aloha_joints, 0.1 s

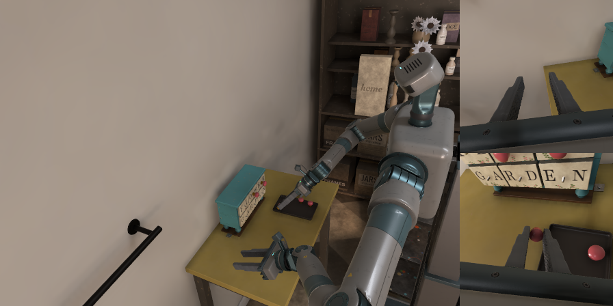R joints 44 41 -84 118 9 -54 -91, 567 -66 59, 61 41 -68, 21 -91 -37, 25. L joints 22 89 -64 139 -21 -52 -77, 512 429 230, 90 0 -43, 0 -100 0, 48. Torso joints 870. Base. Camera 54 1116 1199, 46 -71 -53, -87 -48 -11
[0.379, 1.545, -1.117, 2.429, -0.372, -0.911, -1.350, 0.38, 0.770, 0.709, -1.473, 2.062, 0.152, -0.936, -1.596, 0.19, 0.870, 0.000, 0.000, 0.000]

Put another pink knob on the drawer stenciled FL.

[0.379, 1.545, -1.117, 2.429, -0.372, -0.911, -1.350, 0.38, 0.721, 0.626, -1.522, 2.004, -0.269, -0.919, -1.737, 0.13, 0.870, 0.000, 0.000, 0.000]
